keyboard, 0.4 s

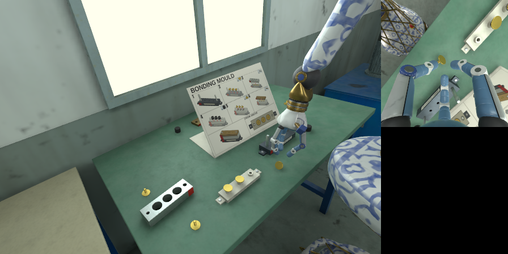R 262 478 564, -23 96 -15, -76 -8 64, 30, tips 0 -23 147, 20 11 147, -20 12 147. Base. Camera 1375, -6 52 85, 99 12 0

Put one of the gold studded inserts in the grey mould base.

> a7 r1 s3 i6 e3 l11
